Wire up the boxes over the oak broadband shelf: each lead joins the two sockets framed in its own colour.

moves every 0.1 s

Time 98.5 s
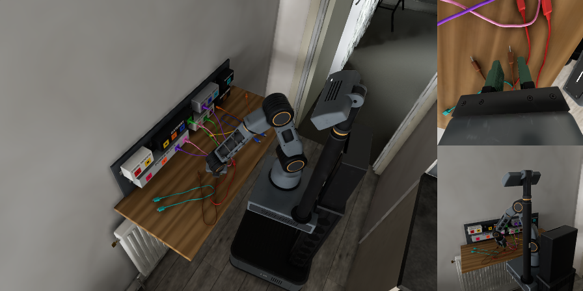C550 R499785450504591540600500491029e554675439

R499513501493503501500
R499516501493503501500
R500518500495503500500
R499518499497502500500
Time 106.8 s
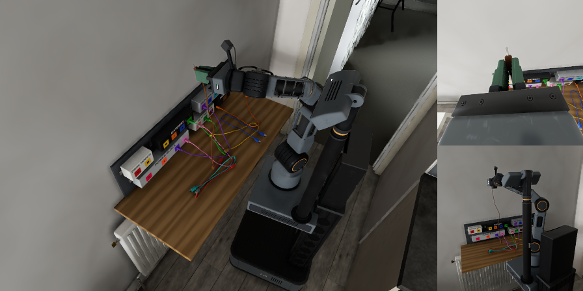C550 R483635437413515547548500588011e591671450

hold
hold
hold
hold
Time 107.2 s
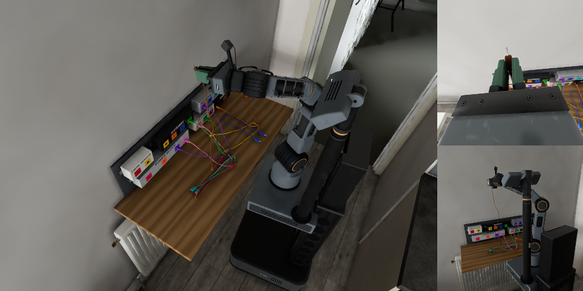C550 R483635437413515547548500588011e591671450

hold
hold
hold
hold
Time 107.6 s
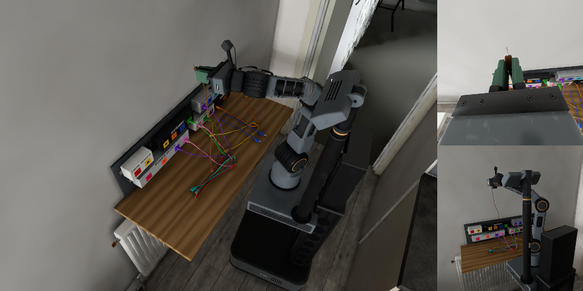C550 R483635437413515547548500588011e591671450

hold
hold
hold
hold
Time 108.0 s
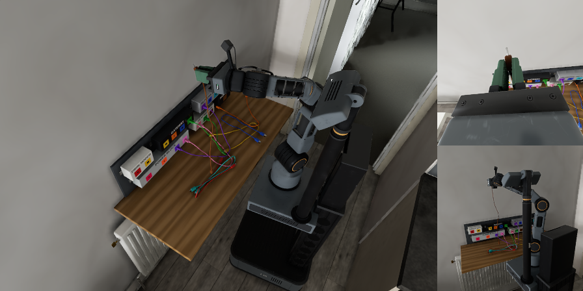C550 R483635437413515547548500588011e591671450

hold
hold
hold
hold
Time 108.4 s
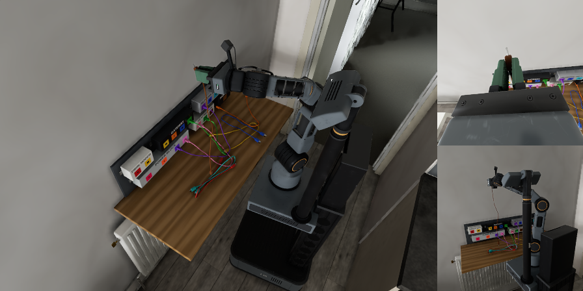C550 R483635437413515547548500588011e591671450

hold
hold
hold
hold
